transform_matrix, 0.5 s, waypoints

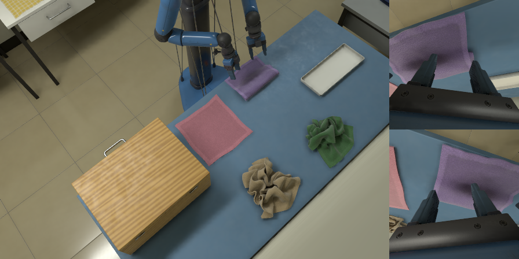R 316 -91 909, 36 5 -93, -44 89 -12, 64. L 317 87 909, 36 -5 -93, 44 89 13, 64. Base. Camera 1049 -875 2425, -37 23 -90, 65 76 -7
right matrix: -0.824 -0.436 0.363 0.316 -0.450 0.892 0.051 -0.091 -0.346 -0.121 -0.931 0.909; gripper: 0.064
left matrix: -0.821 0.440 0.364 0.317 0.455 0.889 -0.049 0.087 -0.345 0.126 -0.930 0.909; gripper: 0.064
base: 0.000 0.000 0.000

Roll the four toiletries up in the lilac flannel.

right matrix: -0.648 -0.710 0.276 0.344 -0.707 0.696 0.129 -0.089 -0.283 -0.112 -0.952 0.909; gripper: 0.075
left matrix: -0.643 0.714 0.275 0.346 0.712 0.690 -0.127 0.082 -0.281 0.114 -0.953 0.909; gripper: 0.075
